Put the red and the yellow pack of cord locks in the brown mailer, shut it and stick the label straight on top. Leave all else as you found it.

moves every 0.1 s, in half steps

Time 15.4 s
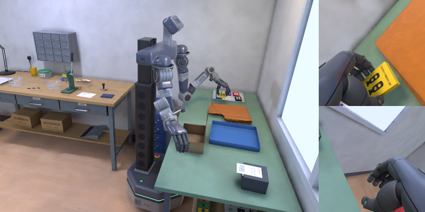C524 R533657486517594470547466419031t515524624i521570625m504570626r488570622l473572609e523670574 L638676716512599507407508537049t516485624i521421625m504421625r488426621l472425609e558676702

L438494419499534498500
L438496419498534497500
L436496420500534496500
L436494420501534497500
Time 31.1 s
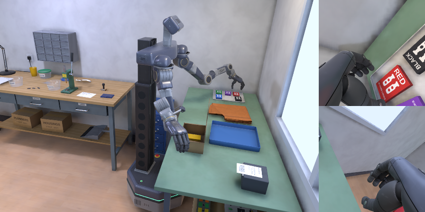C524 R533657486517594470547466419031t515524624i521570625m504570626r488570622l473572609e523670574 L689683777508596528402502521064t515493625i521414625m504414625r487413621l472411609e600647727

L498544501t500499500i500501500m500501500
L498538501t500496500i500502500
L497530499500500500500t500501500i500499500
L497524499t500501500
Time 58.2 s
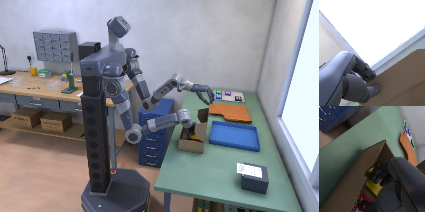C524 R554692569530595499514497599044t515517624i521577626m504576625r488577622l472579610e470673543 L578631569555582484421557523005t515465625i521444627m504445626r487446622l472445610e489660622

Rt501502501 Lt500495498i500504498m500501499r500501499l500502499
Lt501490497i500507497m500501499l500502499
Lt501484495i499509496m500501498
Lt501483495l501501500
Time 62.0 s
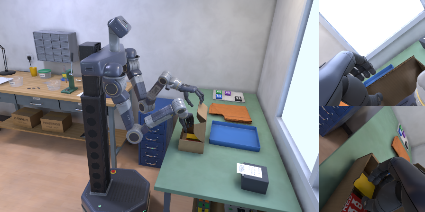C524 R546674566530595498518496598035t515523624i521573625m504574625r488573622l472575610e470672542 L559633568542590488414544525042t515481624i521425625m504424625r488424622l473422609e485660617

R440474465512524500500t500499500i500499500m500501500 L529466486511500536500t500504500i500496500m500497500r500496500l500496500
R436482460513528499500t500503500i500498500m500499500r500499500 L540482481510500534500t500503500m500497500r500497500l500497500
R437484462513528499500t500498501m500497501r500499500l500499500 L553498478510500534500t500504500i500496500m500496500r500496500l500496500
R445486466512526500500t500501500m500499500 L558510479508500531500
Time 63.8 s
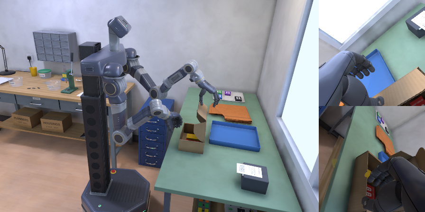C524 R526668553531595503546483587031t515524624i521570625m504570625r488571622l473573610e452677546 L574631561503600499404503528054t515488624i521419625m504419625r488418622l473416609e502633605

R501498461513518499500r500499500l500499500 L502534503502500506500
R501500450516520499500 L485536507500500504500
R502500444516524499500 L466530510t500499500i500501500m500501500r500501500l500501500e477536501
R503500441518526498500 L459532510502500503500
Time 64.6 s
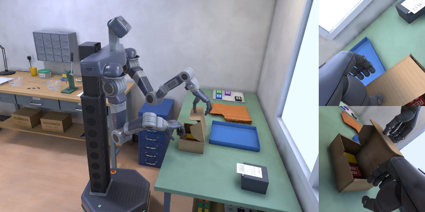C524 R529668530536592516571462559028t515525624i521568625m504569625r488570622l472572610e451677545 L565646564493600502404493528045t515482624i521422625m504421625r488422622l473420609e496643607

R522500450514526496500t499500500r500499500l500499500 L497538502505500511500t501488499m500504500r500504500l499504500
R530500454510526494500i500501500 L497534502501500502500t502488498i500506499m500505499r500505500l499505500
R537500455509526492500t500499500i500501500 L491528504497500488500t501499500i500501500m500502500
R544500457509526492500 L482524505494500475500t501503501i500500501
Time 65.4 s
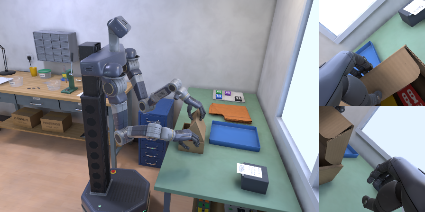C524 R549668509553584511582446519028t515526624i521568625m504569625r488569622l472571610e455677544 L559657565518598495406519527036t515476624i521426625m504425625r488428622l472427609e482662617

R570502472500530488500t500499500i500499500m499500500r500499500 L469530511489500464500r500501500
R571500471501530487500t500503500i500498500m500499500 L469534511491500463500r500501500
R570500472501528487500t500499500i500501500 L469536511491500463500t500497500i500502500
R559502477500524488500 L470536509491500468500t500499500i500501500
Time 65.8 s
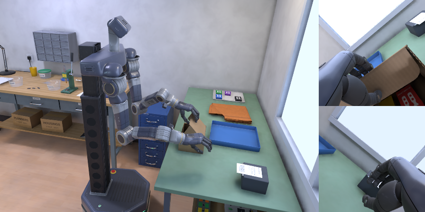C524 R565669502561579500579439500024t515528624i521566625m504568625r488568622l472570610e459676543 L553663567545589487415546525034t515475624i521427625m504427625r488429622l472428609e468673632

R546500482499520491500 L477532508492500472500t500501500i500501500m500499500r500501500
R525498491 L484520505494500483500i500501500m500499500r500501500
Lt500499500i500501500m500501500
Li500501500m500501500r500501500
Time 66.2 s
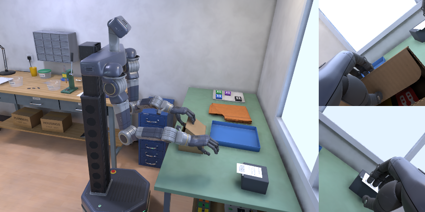C524 R572669499564577494577436493026t515526624i521567625m504567625r488568621l472570610e462675543 L550667568556581484422558522037t515478624i521426626m504426625r488428622l472428609e461676641

hold
Lt500497500
Lt500496499
Li500502499r500501499
R499498503 Lt500495499
Lr500502499
hold
Lt499495499
Lt499494499i499503500
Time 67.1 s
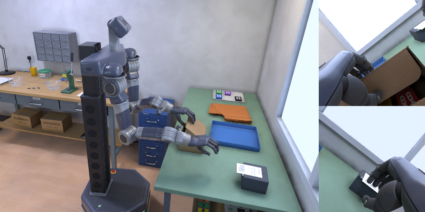C524 R572669499564577494577436494026t515526624i521567625m504567625r488568621l472570610e461675543 L550667567556582484422558522036t515477624i521426625m504426625r488428622l472428609e462676641

L495508503499500498500t499496499i499501500m500499500r500501500l500499500
L487520506498500494500
L483528506499500498500i500501500r501500500l500498500
L483526506502500511500r500501500
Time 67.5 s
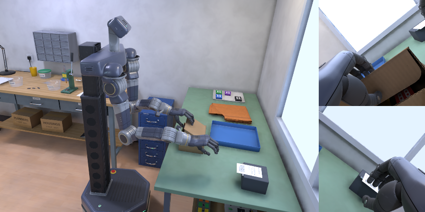C524 R572669499564577494577436494026t515526624i521567625m504567625r488568621l472570610e461675543 L548671568557580483423560522038t515478624i521425625m504425625r488427622l472427609e459677643

L487518506507500522500t500499500i500499500m500498500r500499500l500497500
L492508505509500530500r500498500
L493506507510500534500t500501500i500498500m500496500r500496500l500496500
L493506507510500534500t501501499m500497499
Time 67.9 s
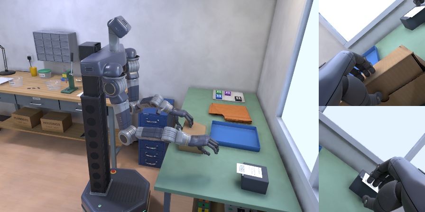C524 R572669499564577494577436493026t515526624i521567625m504567625r488568621l472570610e461675543 L546674569539591489412541525042t515478624i521422626m504421625r488425622l472424609e463676639

L492510505509500532500t500506500i500497500m500496499r500494500l500493500
L492516503508500528500t500507501m500497500
L492520503508500523500t500506501
L495520503505500518500m500501500
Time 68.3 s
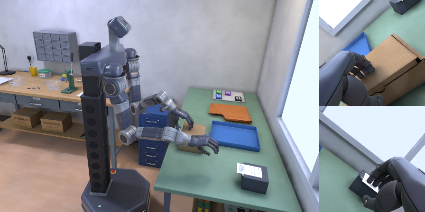C524 R572669499564577494577436494026t515526624i521567625m504567625r488568621l472570610e461675543 L544677570519598495406519527053t515485624i521417626m504416625r488419622l472417609e468673633

L497516502503500512500m500503500
L498508501
Li500502500
Lm500502501
Li500503500
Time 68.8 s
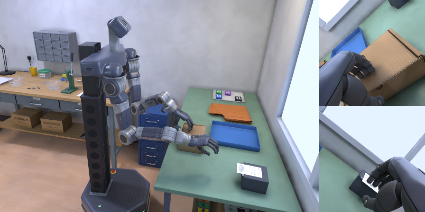C524 R572669499564577494577436494026t515526624i521567625m504567625r488568621l472570610e461675543 L543679570514599496405514528054t515486625i521418625m504418625r488419622l472417609e469673631

R501500502501502497500 L498490504
R506502498 L498466504m499502501
R509502496499504498500 L506452510498506501500t500498500i500501500m500501500r500501500l500501500
R512502492498506497500 L516458525497518499500t500499500m500501500
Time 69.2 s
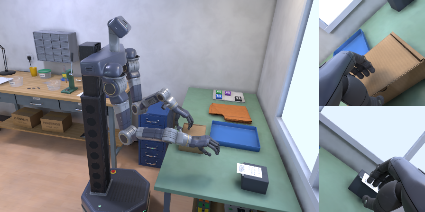C524 R573670498565576493576435492026t515526624i521567625m504567625r488568621l472570610e462675543 L544674571513599496405514530051t515486625i521420625m504420626r488419622l472417609e471672629

R516506492500506496500t500502500i500498500r500499500l500499500 L524472537498528497500t500497500i500502500m500502499r500502500l500502500
R520506490498506494500t501506499i500496499m500498500 L529482545498532497500t500493499i500504499m500503499
R521506489498506494500t500501500i500499500m500499500l500499500 L530488547499534498500t500498500i500501500m500501500r500503500l500502500
R523508488498508494500t500505499i500497499m500498499 L530490547499534498500t500493499i500504500m500503500
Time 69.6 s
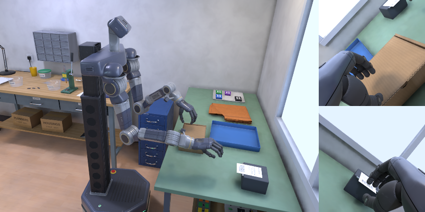C524 R577671495567574490573432489021t515530624i521565625m504566625r488567621l472570610e464675542 L549669578513599492413515548044t515481624i521423625m504422625r488421622l472419609e474672633

R525508487498508494500t499498500i500501500m500499500r500499500l500499500 L533490548498534497500t500500501i500500501m500500501r500502500l500502500
R525510487498508494500t500498501 L533490548496536498500t500495500i500503500m500502500
R525510487497508492500t500499500i500501500m500501500 L530492547497536499500t500502500i500501500m500502500r500502500l500503500e532488501
R525508487497508492500t501505499i500498500m500499500 L530492547499534498500l500502500
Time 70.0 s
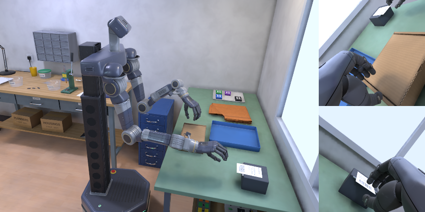C524 R584674492570570484568428486022t515529624i521565625m504565625r488566621l472569610e467674542 L558667590511598486432517571038t515478624i521425625m504424625r488423622l473422609e480670635

R522508483498510494500t500501500i500501500m499500500l500499500 L530490547499534498500t500502500i500501500m500503500r500503500l500502500
R522508486498508494500t500504499i500499500m500499500 L532490546498536497500m500502500
R520506490498506494500t499497501i500501500 L532492546498536497500t500498500i500502500m500501500r500502499l500502500
R515504490498506494500i500500501 L530492547499534498500t501492499i500504499m500502499
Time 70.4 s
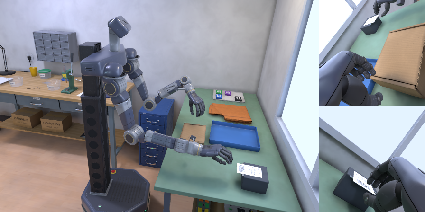C524 R590676488572566480564425482018t515532623i521565625m504565625r488566621l472568610e470672540 L565666600509598482454520587038t515480624i521427625m504426625r488426622l473424609e490666637

R515504493500506496500t500499500i500501500r500499500 L529490545499532498500t500498500i500501500m500501500r500502500l500502500
R511504495501504497500t500499500i500499500 L528492539499530498500t500494499i500504499m500503499
R505500497499502498500 L518494529499520498500t499500500i500500501m500500501
L506496513500508500500t500502500m500501500
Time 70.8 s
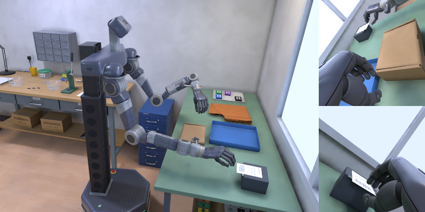C524 R592677486573565477562424481020t515530624i521565625m504565625r488565621l472568610e471672538 L571664608505598480474521594030t515474624i521430625m504429625r488428622l473425609e500659640

L499498503500502500500t500504501
hold
hold
R511502498t500502500l500499499
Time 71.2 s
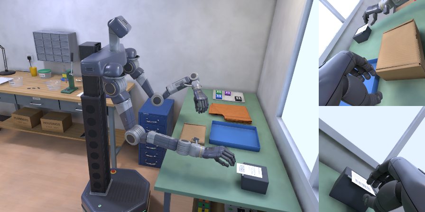C524 R592677486573564477562424481020t515529624i521564625m504565625r488565621l472568610e471672538 L571664608505598480475521595034t515478625i521429626m504429625r488428622l473425609e501659641

R525504494t501504499i500498500
R528504492t500501500i500499500l500499500e530486491
R527506490t500503500i500498500m500499500r499499500
R526504493t500499500i501500500m500501500
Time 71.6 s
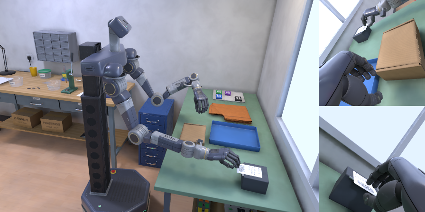C524 R598678485573565477562424481017t515532624i521563625m504565625r488565621l472567609e477669536 L571664608505598480475521595034t515478625i521429626m504429625r488428622l473425609e501659641

R525500494t500503499i500498499m500499500r500497500l500498500
R517494496t500499500i500501500m500501500
R511486498t500503500i500499500m500499500r500496500l500496500
R506478498t500499501i500499501m500498500
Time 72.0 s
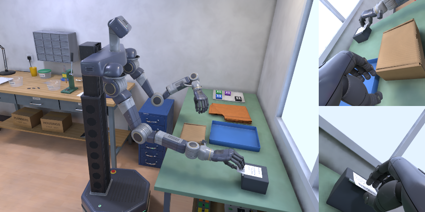C524 R603678483573565477562424481016t515533623i521562625m504565625r488562621l472564609e481666534 L571664608505598480475521595034t515478625i521429626m504429625r488428622l473425609e501659641

R502476499t500501501i500497501m500496501
R498484501i500498500m500496500
R498492501t500503500m500499500
Rt500507498i500496499m500499499
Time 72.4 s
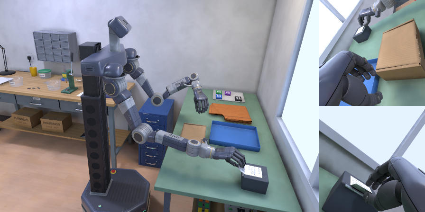C524 R604675483573564477562424481011t515534624i521560625m504561625r487560621l472562609e482666533 L571664608505598480475521595034t515478625i521429626m504429625r488428622l473425609e501659641

Rt500504500i500496500m500496500r500496500l500495500
Rt500503500i500496500r500495500l500494500
Rt500501501i500496500m500496500r500495500l501494500
R497498502t500503500i500496500m500495500r500495500l501495500
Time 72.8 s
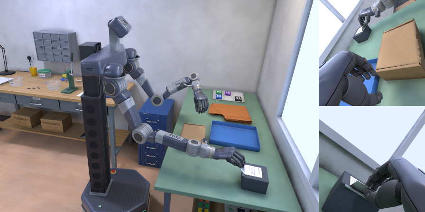C524 R604675483573564477562424481002t515539624i521555625m504557625r487555621l472557609e482666533 L571664608505598480475521595034t515478625i521429626m504429625r488428622l473425609e501659641

Rt500503500i500496500r500495500
Rt500504500m500495500
Rt500502499i500499499m500501500r500499500l500497500
Rt501507497i499497498m500500499r501498499
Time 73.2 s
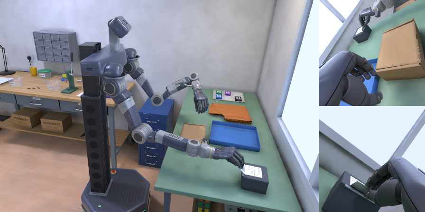C524 R604675483573564477562424481000t515539625i521553626m504553626r487552622l473553610e481666533 L571664608505598480475521595034t515478625i521429626m504429625r488428622l473425609e501659641

hold
Ri500496499m500498499l500498500
hold
Rt500506499r500499500
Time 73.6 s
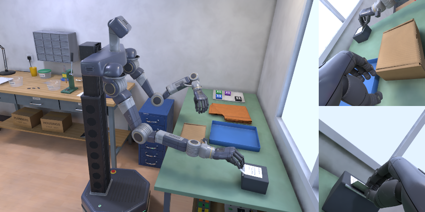C524 R604675483573564477562424481000t515540624i521553625m504553625r488551622l472550610e481666533 L571664608505598480475521595034t515478625i521429626m504429625r488428622l473425609e501659641

hold
R498494501m500499500
R501480502r500498499
R506464501
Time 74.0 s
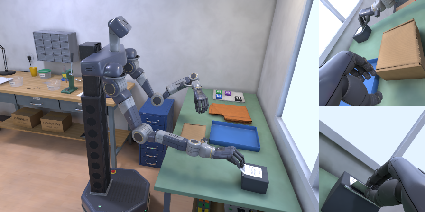C524 R604674483573564477562424481000t515541624i522553625m504553625r488551622l472550610e482666533 L571664608505598480475521595034t515478625i521429626m504429625r488428622l473425609e501659641

R510450501
R513440501
R512434504
R509434511
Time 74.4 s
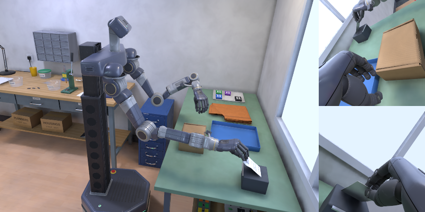C524 R607662483573564477561424481000t515541624i522553625m504553625r488550621l472550610e488663536 L571664608505598480475521595034t515478625i521429626m504429625r488428622l473425609e501659641

R496448527
R479464542
R462482560500498500500
R451492572
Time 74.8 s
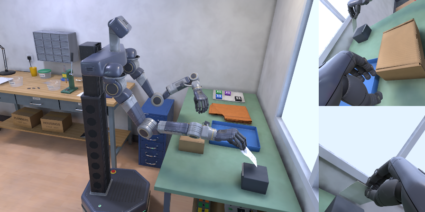C524 R603653492573564477562424481000t515541624i522553625m504553625r488550621l472550610e487664545 L571664608505598480475521595034t515478625i521429626m504429625r488428622l473425609e501659641

R445498578500498500500
R447500580
R447500580500496500500
R447500580
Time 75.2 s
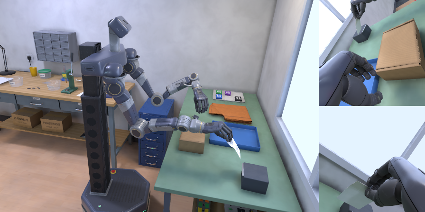C524 R592653509574564479562423482000t515541624i522553625m504553625r488550621l472550610e474671555 L571664608505598480475521595034t515478625i521429626m504429625r488428622l473425609e501659641

R447500580500498500500
R445500581500498500500
R445502581500496500500
R447502580
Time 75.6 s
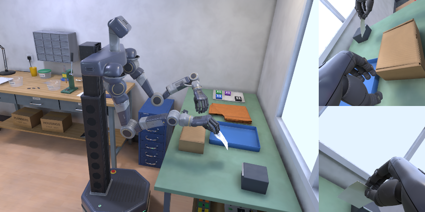C524 R579653526574564480562423483000t515541624i522553625m504553625r488550621l472550610e458675560 L571664608505598480475521595034t515478625i521429626m504429625r488428622l473425609e501659641

R447500580500496500500e435508502
R446500582e436506486
R446502582501496502500e442508461
R447502580e453506442
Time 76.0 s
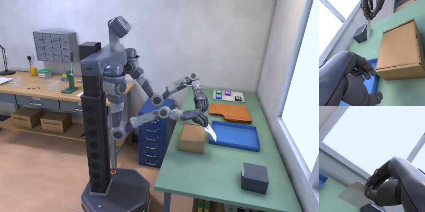C524 R568653544575564482562423485000t515541624i522553625m504553625r488550621l472550610e444677556 L571664608505598480475521595034t515478625i521429626m504429625r488428622l473425609e501659641

R448504578
R453506575500498500500
R467516567
R480526558
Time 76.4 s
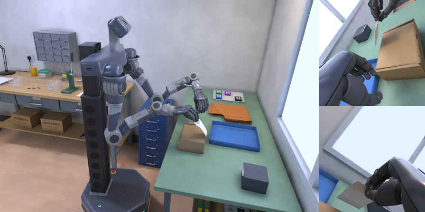C524 R559654558575564482562423485000t515541624i522553625m504553625r488550621l472550610e438677544 L571664608505598480475521595034t515478625i521429626m504429625r488428622l473425609e501659641

R484530546
R484532534
R478532521
R473530510t501506498i499496499m500498499
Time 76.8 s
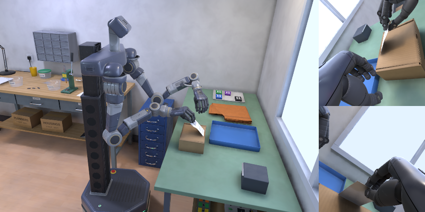C524 R554662567575564482562423485000t515541624i522553625m504553625r488550621l472550610e438677538 L571664608505598480475521595034t515478625i521429626m504429625r488428622l473425609e501659641

R474530505
R477532505
R482532505
R488528503
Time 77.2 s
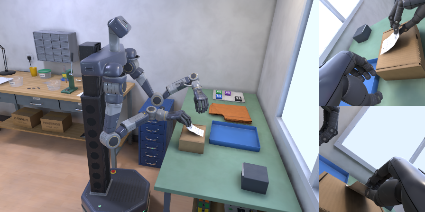C524 R550669568575564483562423485000t515541624i521552626m504553625r488550621l472550610e437675530 L571664608505598480475521595034t515478625i521429626m504429625r488428622l473425609e501659641

R492516503
hold
hold
hold
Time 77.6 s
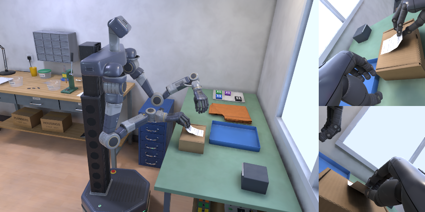C524 R549671569575564483562423485000t515541624i521552626m504553625r488550621l472550610e437675529 L571664608505598480475521595034t515478625i521429626m504429625r488428622l473425609e501659641

L497504476503502501500
L495508451507506500500i500499499m500499500
L493512431510508501500
L492514422508508502500
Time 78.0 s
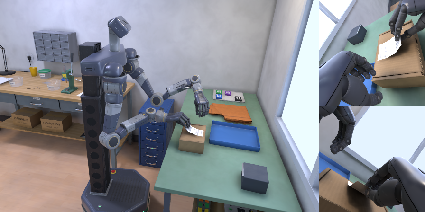C524 R549671569575564483562423485000t515541624i521552626m504553625r488550621l472550610e437675529 L570667597503599485479515597035t515478625i521428625m504428625r488428622l473425609e501658638

L493514419508508502500
L494514421510508501500r500499500
L492516422510508501500
L492516422510508501500
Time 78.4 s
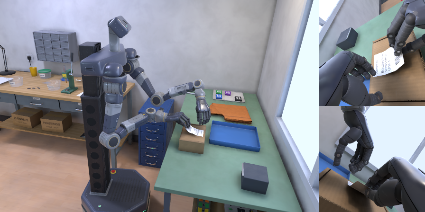C524 R549671569575564483562423485000t515541624i521552626m504553625r488550621l472550610e437675529 L569670581501600492484508598035t515478625i521428625m504428625r488427622l473425609e502654631

L494514421510508501500
L493514426507508500500t500501500l500499500
L493518445504506500500
L496520467504504500500
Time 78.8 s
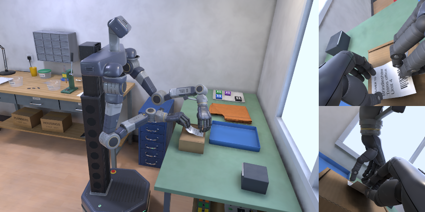C524 R549671568575564483562423485000t515541624i521552626m504553625r488550621l472550610e437675529 L568675565500600499490501600036t515479625i521428625m504428625r488427622l473425609e505649624

L497522485
L498524497
L498514501
Rt500504499i500497499 L498508504
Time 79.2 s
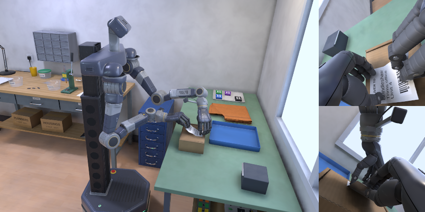C524 R549671569575564483562423485000t515541624i521553626m504553625r488550621l472550610e437675529 L568677563500600499491501600036t515479625i521428625m504428625r488427622l473425609e504648624

Rt500501500i500499500m500499500
Rt500499500i500501500m500501500r500501500l500501500 Lm500499501
Rt500498500i500502500m500503500r500503500l500503500 Lt500499500
Rt500497500i500504500m500504500r500504500l500504500
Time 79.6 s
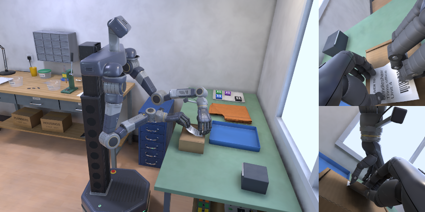C524 R549671569575564483562423485000t515539625i521554626m504555625r488552621l472551610e437675529 L568677563501600499491501600036t515479624i521428625m504428625r488427622l473425609e504649624

Rt500495500i500505500m500505500r500505500l500505500
Rt500491500i500508500m500506500r500509500l500512500
Rt500492499m500505500r500508500l500511500
Rt500494499l500506500
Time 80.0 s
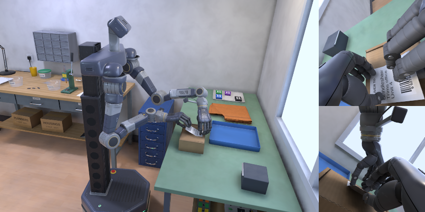C524 R549671569575564483562423485016t515530624i521562626m504561625r488561621l472563610e437675529 L568677563501600499491501600036t515479624i521428625m504428625r488427622l473425609e504649624

Rt500497499l500503500 Lm500498501
hold
Lt499499500
Rt500501500
hold
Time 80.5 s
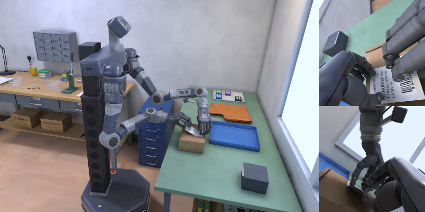C524 R549671569575564483562423485019t515528624i521563626m504562625r488562621l472565610e437675529 L568677563501600499491501600036t515479625i521428625m504428625r488427622l473425609e504649624

Rt499502500
Lm499498501
Rt499502500
Lt499498500
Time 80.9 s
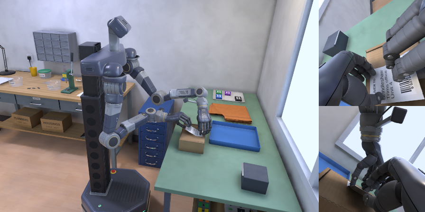C524 R549671569575564483562423485017t515530624i521563626m504562625r488562621l472565610e437675529 L568677563501600499491501600036t515479624i521428625m504428625r488427622l473425609e504649624

R496500500 Lm500497501
R487500501e504496483
R477498505
R474498507t501501500 Lt499499499
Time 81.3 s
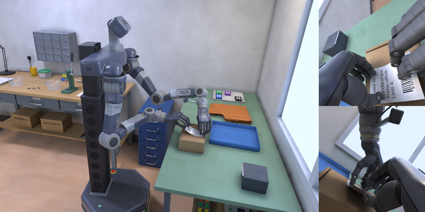C524 R546671569575564483562423485016t514531624i521563626m504562625r488562621l472565610e437674526 L568677563501600499491501600036t515479625i521428625m504427625r488427622l473425609e504649624

R471498507
R471498507t501500500
R475498506
R486498504
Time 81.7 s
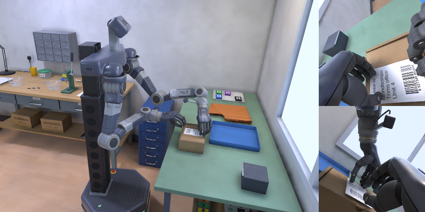C524 R540670570575564483562423485016t515532624i521563626m504562625r488562621l472565610e437673522 L568677563501600499491501600036t515478624i521428625m504428625r488427622l473425609e504649624

R494498502
hold
R500500500
Lt500500501
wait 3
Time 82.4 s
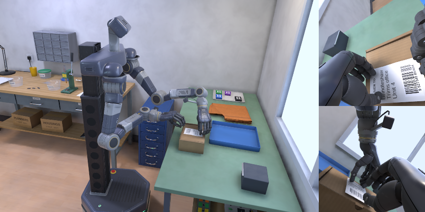C524 R540670571575564483562423485016t515531624i521563626m504562625r488562621l472565610e437673522 L568677563501600499491501600035t515478624i521428625m504427625r488427622l473425609e504649624

Lm500497501
Lt500501500
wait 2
R499494477500498504500t500498500i500502499m500502500r500503501l500502500 L495494503
R501488450501496509500t500495500i500504499m500505500r500505501l500505500 L489482505t500501500
R499484436503496512500i500504500r500505500e481478455 L471480507m500500501
